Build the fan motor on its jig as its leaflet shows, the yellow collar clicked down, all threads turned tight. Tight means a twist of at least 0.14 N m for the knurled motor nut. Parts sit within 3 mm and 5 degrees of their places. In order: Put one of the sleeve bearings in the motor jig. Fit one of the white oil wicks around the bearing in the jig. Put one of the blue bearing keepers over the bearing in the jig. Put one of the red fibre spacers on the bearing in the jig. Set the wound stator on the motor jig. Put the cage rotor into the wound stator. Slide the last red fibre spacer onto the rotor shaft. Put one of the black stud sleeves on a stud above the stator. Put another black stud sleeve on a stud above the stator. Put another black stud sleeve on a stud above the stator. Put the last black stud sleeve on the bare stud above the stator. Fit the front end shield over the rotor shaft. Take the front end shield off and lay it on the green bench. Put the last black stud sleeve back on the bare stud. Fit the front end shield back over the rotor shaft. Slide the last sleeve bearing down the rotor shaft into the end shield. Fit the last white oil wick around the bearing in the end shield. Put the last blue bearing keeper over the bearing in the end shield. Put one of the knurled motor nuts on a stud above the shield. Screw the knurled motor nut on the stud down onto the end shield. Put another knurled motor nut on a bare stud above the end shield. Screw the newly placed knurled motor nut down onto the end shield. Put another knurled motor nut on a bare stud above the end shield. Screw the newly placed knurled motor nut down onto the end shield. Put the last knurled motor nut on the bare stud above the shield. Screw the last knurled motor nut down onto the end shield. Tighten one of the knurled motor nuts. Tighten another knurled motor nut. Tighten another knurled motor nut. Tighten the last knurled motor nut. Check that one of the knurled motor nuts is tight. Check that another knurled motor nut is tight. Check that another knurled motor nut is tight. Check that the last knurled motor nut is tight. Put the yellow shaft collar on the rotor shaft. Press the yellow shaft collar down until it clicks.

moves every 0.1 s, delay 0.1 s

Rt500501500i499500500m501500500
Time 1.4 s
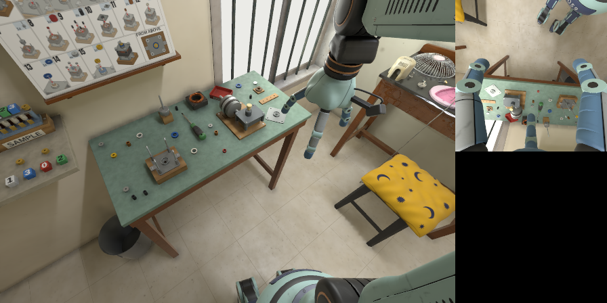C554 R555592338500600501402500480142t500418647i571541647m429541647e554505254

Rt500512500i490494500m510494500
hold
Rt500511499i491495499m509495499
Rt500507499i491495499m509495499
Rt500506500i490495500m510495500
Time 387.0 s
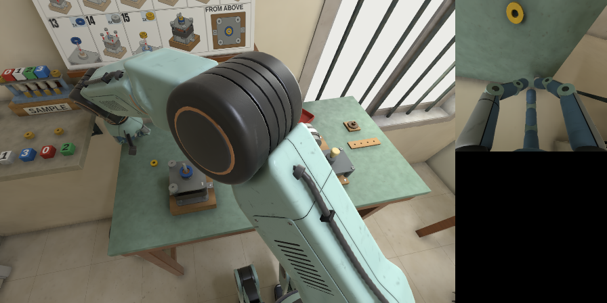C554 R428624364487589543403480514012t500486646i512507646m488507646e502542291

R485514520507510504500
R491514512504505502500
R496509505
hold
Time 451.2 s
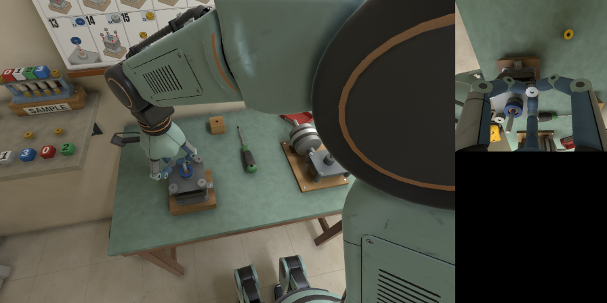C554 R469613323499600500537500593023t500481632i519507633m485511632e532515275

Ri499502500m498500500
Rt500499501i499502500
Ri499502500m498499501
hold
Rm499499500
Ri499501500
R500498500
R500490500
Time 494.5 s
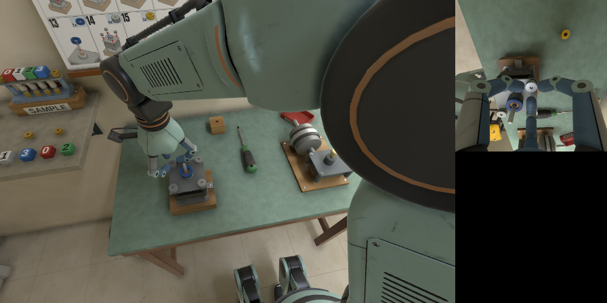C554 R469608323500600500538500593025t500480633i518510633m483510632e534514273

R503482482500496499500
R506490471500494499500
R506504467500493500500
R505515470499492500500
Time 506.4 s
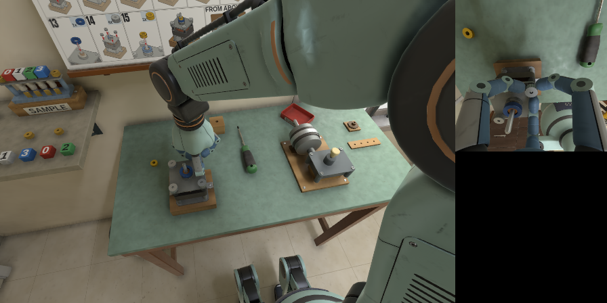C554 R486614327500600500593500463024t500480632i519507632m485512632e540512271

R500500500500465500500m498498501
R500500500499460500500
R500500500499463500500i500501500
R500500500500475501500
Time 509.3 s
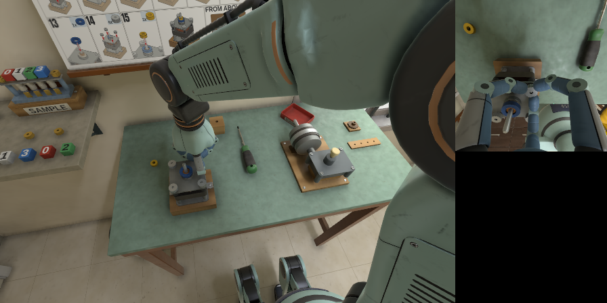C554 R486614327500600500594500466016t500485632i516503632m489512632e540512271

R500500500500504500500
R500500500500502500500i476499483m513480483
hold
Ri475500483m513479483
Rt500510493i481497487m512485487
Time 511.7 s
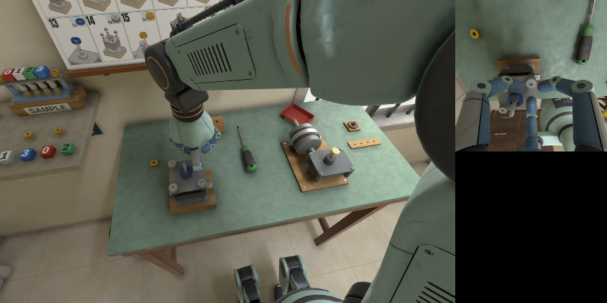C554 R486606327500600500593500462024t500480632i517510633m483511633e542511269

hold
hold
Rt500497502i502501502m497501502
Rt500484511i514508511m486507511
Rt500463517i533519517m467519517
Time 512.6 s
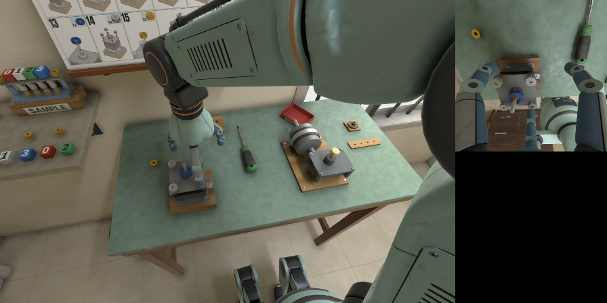C554 R486606327500600500593500462139t500424648i567539648m432539648e542511269

hold
hold
R499496500t500512501i490494500m510494500
R498493500t500515500
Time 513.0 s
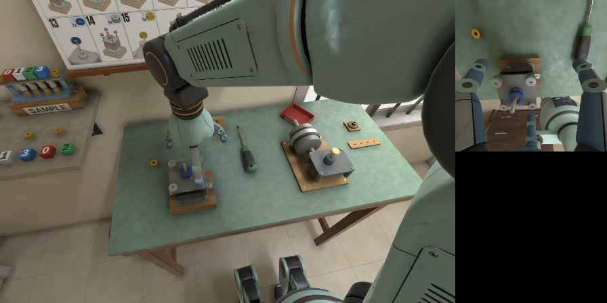C554 R486605327500600500593500462142t500421647i568539647m431540647e542511269

R497493500t500512500i490495500m509494500
R496495500500499500500t500506499i491495499m509495499
R493497501t500504500i491495500m509495500
R491498501499499500500t500504500i491494500m509495500
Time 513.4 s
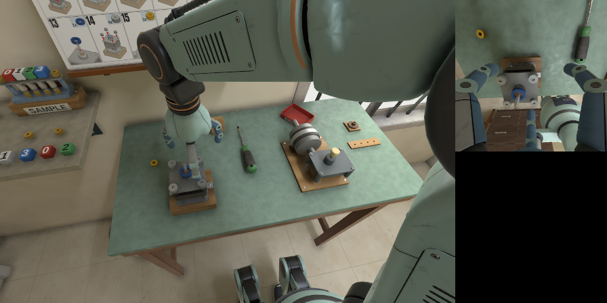C554 R484603327500600500593500463113t500434647i555532647m445532647e542511269

R489498501499498500500t500506500i490494500m510494500
R487499501500498500500t500507500i490494500m510494500
R485500501500498501500t500508500i490494500m510494500
R484501502500498501500t500508500i490494500m510494500
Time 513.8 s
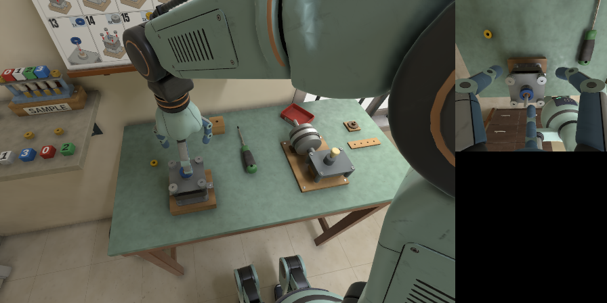C554 R478602327500600499594500466090t500442647i544525647m456526647e539512271

R483502502500497500500t500508500i490494500m510494500
R482504503500497500500t500508500i489494500m499500500
R481505504500497501500t500508500i489494500
R481505504500497501500t500511500i489494500
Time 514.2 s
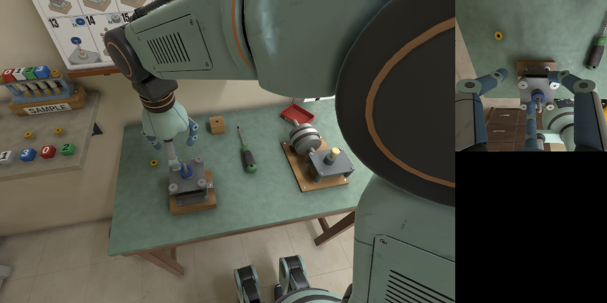C554 R470604328500600499595500470073t500452647i532518647m458524647e534515275

R481506504500497500500t500512500i489494500
R482507504500497500500t500512500i495497500
R482508505t500512500i495497500
R482508505500498501500t500513500
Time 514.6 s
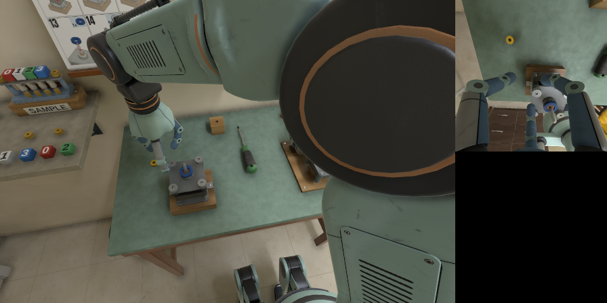C554 R462607330500600499596500474058t500466647i523513647m456525647e527519278

R483509505501497501500t500505498i492495497m508495499
R484510506501497500500t500518492i476486486m529483492
R485511507500497500500t500503500i501500500m508495500
R485512508500497500500i506504503m510495501
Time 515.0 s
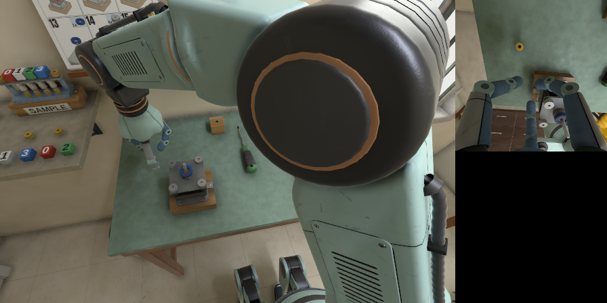C554 R455611333500600500598500478022t500482643i508504640m474515644e521523282

R486513508m506497503
R487513508501498500500
R488514509500498500500t500513494i485491492m516491493
R489514509500498500500t500499500i501500500m503498500
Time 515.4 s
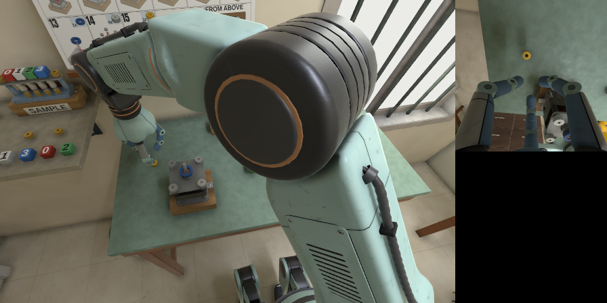C554 R449617336500600500598500481027t500479646i517510645m480512646e515529286

R491514509t500497501
R493514509501498501500t500493503i509505504
R495513508
R497513507500499500500
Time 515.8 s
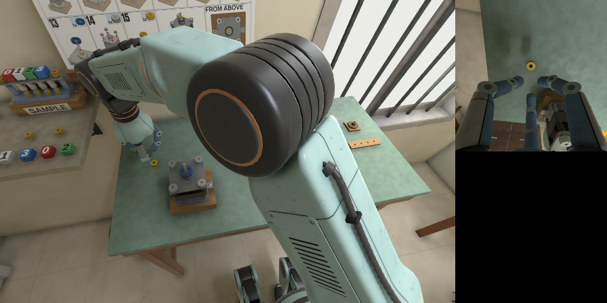C554 R446623340500600500599500484030t500477646i520511646m480512647e512533289

R498512506
R498512505
R498510504
R499509503
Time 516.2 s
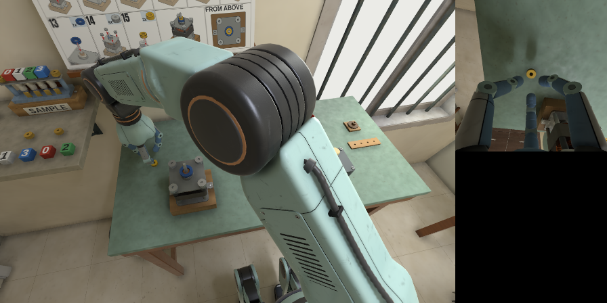C554 R445628342500600500599500484031t500477646i520511647m480512647e510536291

R500508501
R500507500
R500506500
R500505500
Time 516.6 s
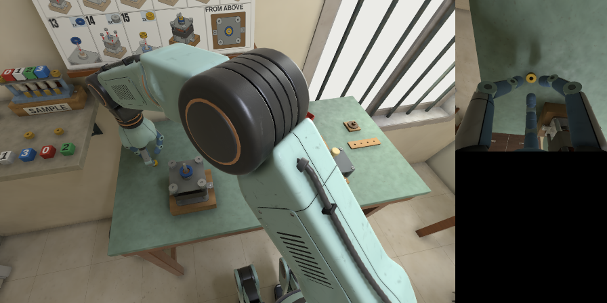C554 R445631343500600500599500484031t500477646i520511647m480512647e509538292

hold
hold
hold
R500507499
R500514498
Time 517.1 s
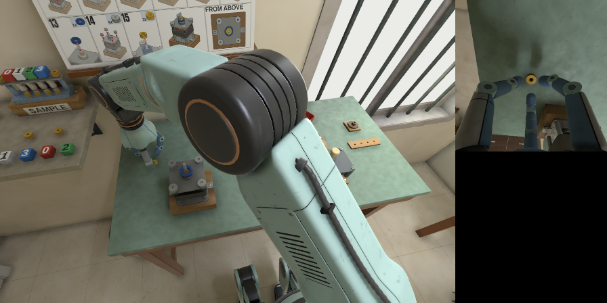C554 R445632343500600500599500484031t500477646i520511647m480512647e509538292

R500515499
R500513500
R500510500
R500506500
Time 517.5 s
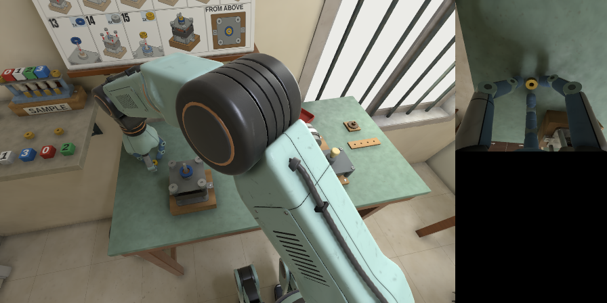C554 R445638342500600500599500484031t500477646i520511647m480512647e507540293

R500503500
hold
Rt500505500i496498500m504498500
hold
hold
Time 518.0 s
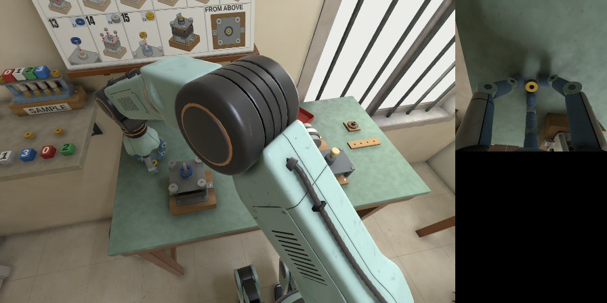C554 R445638342500600500599500484028t500479647i519511647m481511647e507540293

R500503500t500505500i496498500m504497500
Rt500505500i496498500m504498500
Rt500505500i496497500m504497500
Rt500500499i499500500m502499500
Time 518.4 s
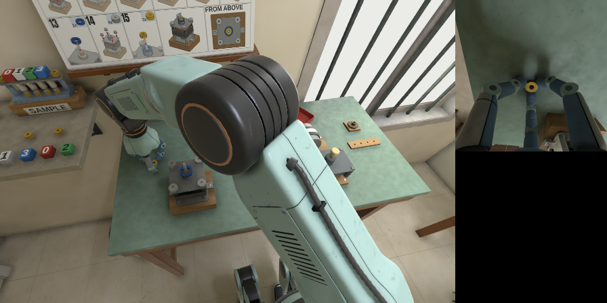C554 R445638342500600500599501484020t500484647i516509647m484509647e507540293

Rt500502498i497498498m503498498
R500503500t500502499
R500500500
R500495500
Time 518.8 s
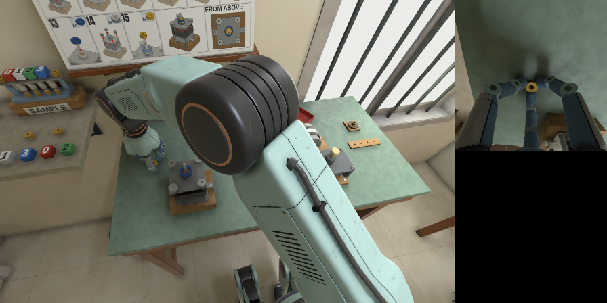C554 R445638342500600500599500484019t500484646i515509646m485509646e507540293

R500488500
R500483500
R500488500
hold
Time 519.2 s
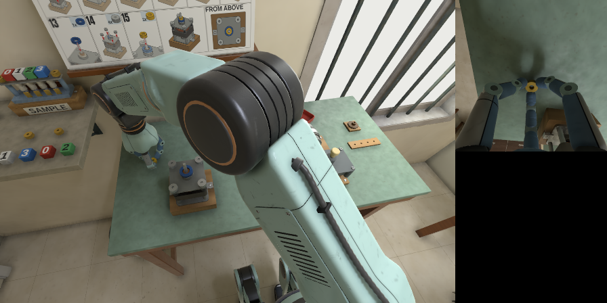C554 R445633342500600500599500484019t500484647i515509646m485509646e509538292

hold
R505491496500499499500
R511480492
R519466486499498500500
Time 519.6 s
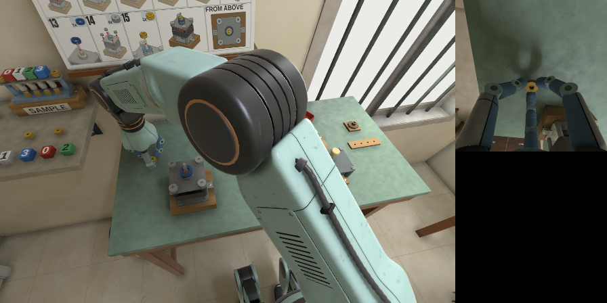C554 R447630341500600500599500485019t500484647i515509646m485509646e511535290

R526457481499497500500
R530450478499497500500
R532448476499497500500
R534451474500497499500
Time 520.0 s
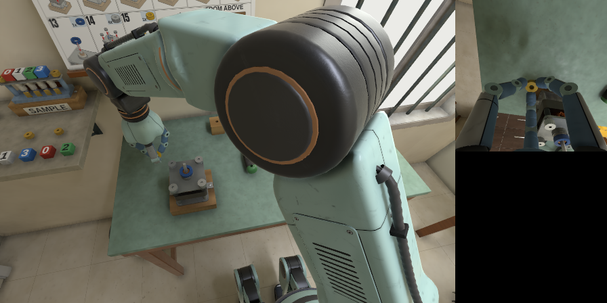C554 R458611333500600500599500489019t500484647i515509646m485509646e525520280

R536455472500497499500
R537464471
R534476473500499500500
R524492481
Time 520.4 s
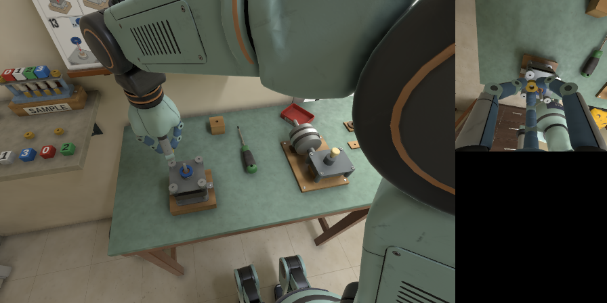C554 R473594321500600500600501492019t500484647i515509646m485509646e541510267

R514503489499499499500
R505505496
R501502499
hold
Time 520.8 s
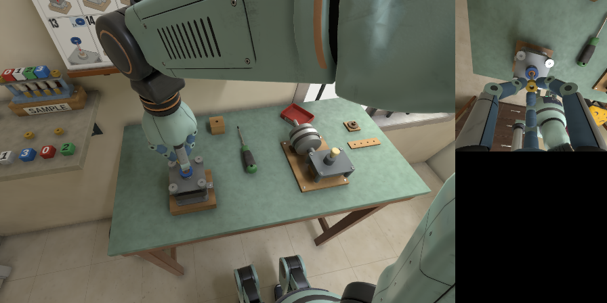C554 R478594317500600500600500493019t500484647i515509646m485509646e544509265

hold
R500504500
R500507501
R500508501
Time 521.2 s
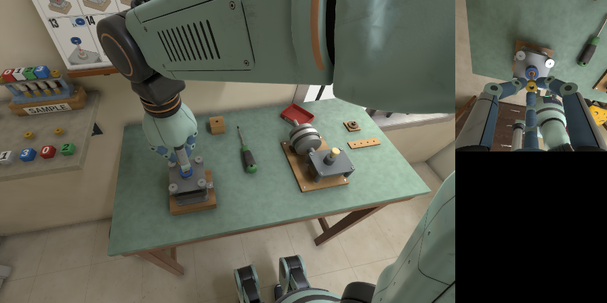C554 R478596317500600500600500493019t500484647i515509646m485509646e544509265

R500506500
R500505500
R500505500
R500508500
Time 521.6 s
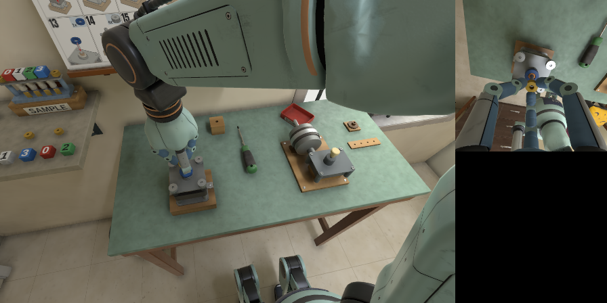C554 R478598317500600500600500493019t500484647i515509646m485509646e543509266

R501512500
R500514500
R500513500
R500510500
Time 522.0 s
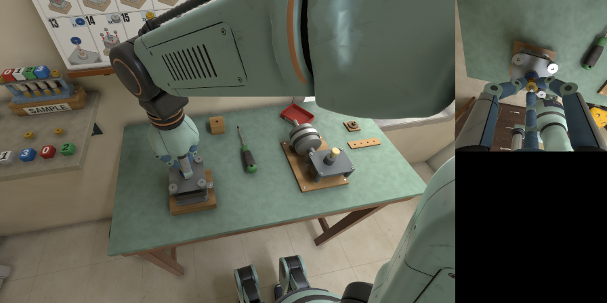C554 R479604317500600500600500493019t500484647i515509646m485509646e542510267

R500506500i499499500m501499500
R500503500t500501500
Rt500499500i501501500m499501500
Rt500496500i503502500m497502500
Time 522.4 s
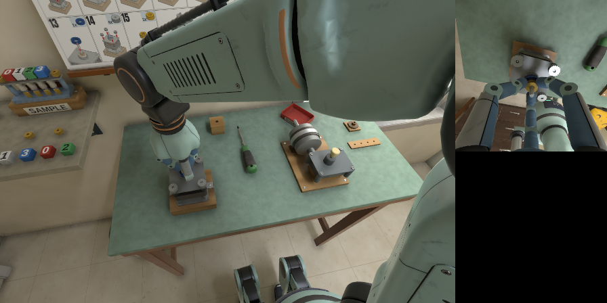C554 R479605317500600500600500493020t500484647i516509647m484509647e542510267

Rt500496500
hold
Rt500498500
hold
R500499500
R501496499
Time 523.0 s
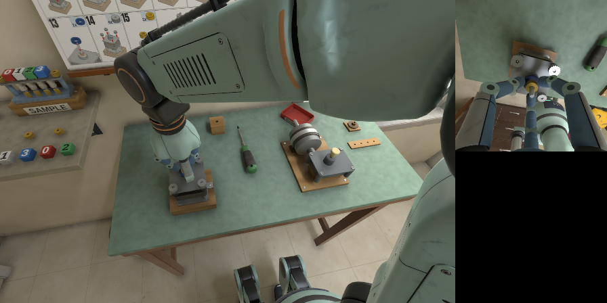C554 R479606317500600500600500493027t500479647i519511647m481511647e542510267

R501493499
R501492499
R500493500
R500496500
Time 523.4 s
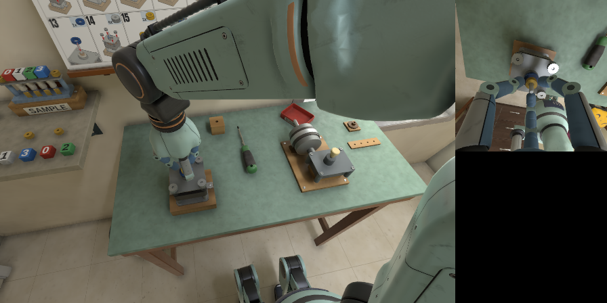C554 R479603317500600500600500493027t500479647i519511647m481511647e543510266

hold
hold
Rt500506500i496497500m504498500
hold
Rt500506500i496497500m504498500
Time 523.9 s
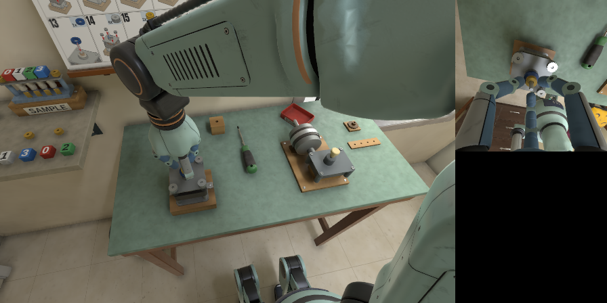C554 R479602317500600500600500493023t500482647i517510647m483510647e543510266

Rt500506500i495498500m505497500
Rt500506500i495498500
Rt500506500i495498500m505497500
Rt500506500i495497500m505497500
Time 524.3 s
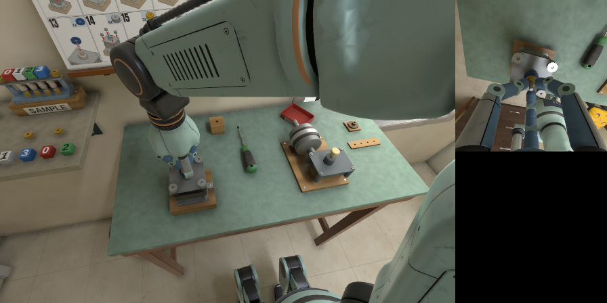C554 R479602317500600500600500493010t500489647i512507647m488507647e543510266

Rt500502500i495497500m505497500
Rt500500499i499499499m505497499
Rt500504498i497498498m503498498
Rt500507497i495497497m504498497
